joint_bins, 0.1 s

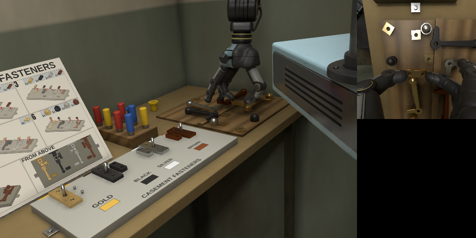R joints -31 48 -21 109 41 36 -61, 637 193 55, -10 11 -99, 75 66 0, 37, tips 0 -32 159, 30 100 174, 0 29 160, -30 95 176. Torso joints 620. Base. Camera -372 403 401, 94 -1 -35, -6 -99 -11

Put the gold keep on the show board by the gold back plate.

123 123 130 131 119 128 118 38 128 128 128 128 127 129 128 128 128 128 128 128 128 128 128 128
